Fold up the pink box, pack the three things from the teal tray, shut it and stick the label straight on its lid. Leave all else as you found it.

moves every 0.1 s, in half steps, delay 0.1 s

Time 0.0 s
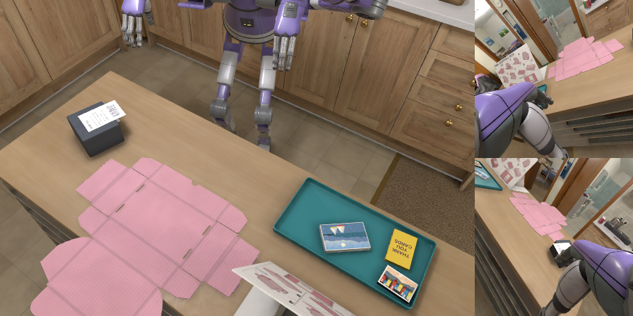C551 R427668504500600500479500402096t515488623i521606624m504606625r487607622e384656574 L527660468500600500520500598096t515512623i521394624m504394625r487393622e596647513

hold
B501501499
B505505496
B510510491
B515515486
B519519483
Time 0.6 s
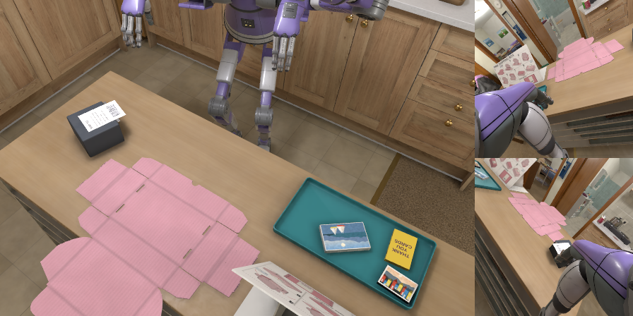C551 R427668504500600500478500402096t515488623i521606624m504606625r487607622e385656573 L527660466500600500522500598096t515512623i521394624m504394625r487393622e596647510

B523523479
B527526476
B532530472
B534532470
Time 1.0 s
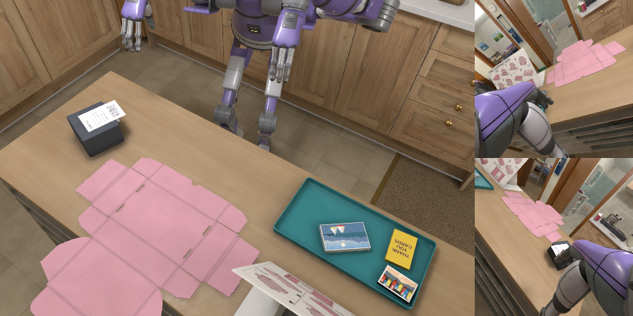C551 R428668498500600500472500404096t515488623i521606624m504606625r487607622e390656570 L525660454500600500527500596096t515512623i521394624m504394625r487393622e597647493

B537535467
B538537465
B539537465
B539537465
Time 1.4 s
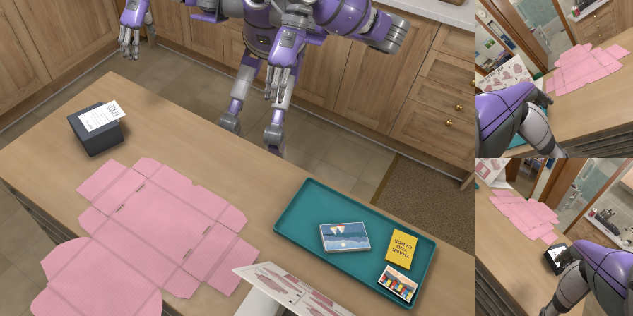C551 R429668487500600500464500407096t515488623i521606624m504606625r487607622e398656563 L522660435500600500536500593096t515512623i521394624m504394625r487393622e597647468

B539537466
B539537465
B536534468
B534532470
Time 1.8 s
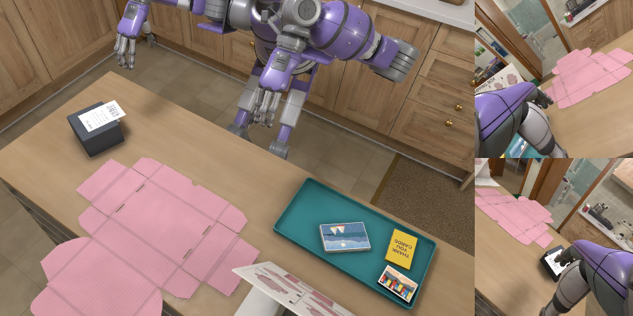C551 R429668476500600500454500411096t515488623i521606624m504606625r487607622e406656555 L516660415500600500545500589096t515512623i521394624m504394625r487393622e594647440

B532530472
B528527474
B524524478
B519519482
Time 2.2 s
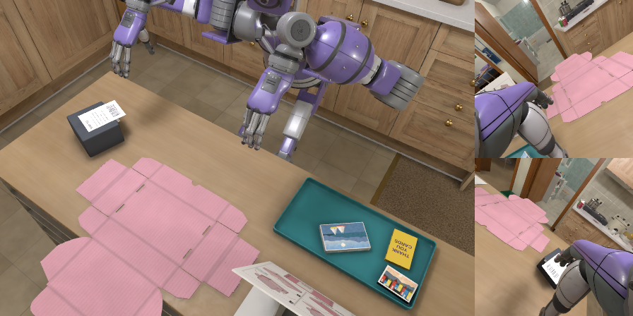C551 R428668468500600500447500415096t515488623i521606624m504606625r487607622e411656548 L510660399500600500553500585096t515512623i521394624m504394625r487393622e589647418

B515515487
B510510491
B505505496
hold
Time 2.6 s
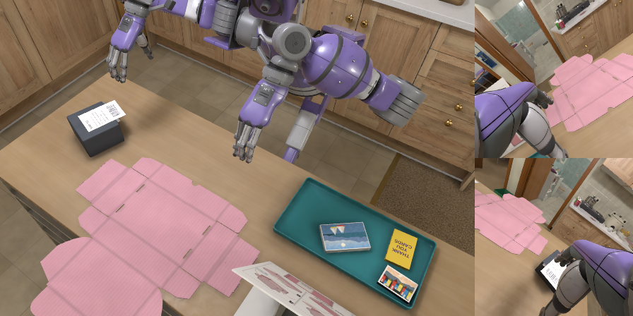C551 R427668463500600500444500417096t515488623i521606624m504606625r487607622e414656544 L506660391500600500556500583096t515512623i521394624m504394625r487393622e586647407

hold
hold
hold
hold
hold
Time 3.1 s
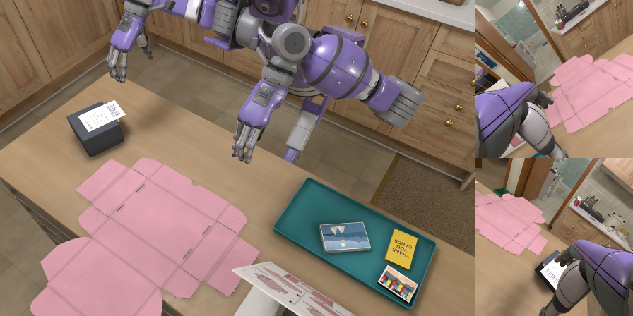C551 R427668463500600500443500418096t515488623i521606624m504606625r487607622e414656544 L506660391500600500556500583096t515512623i521394624m504394625r487393622e586647406

R504502495499500497500
R510504487495498490500
R518508477494498483500
R525510469492498477500
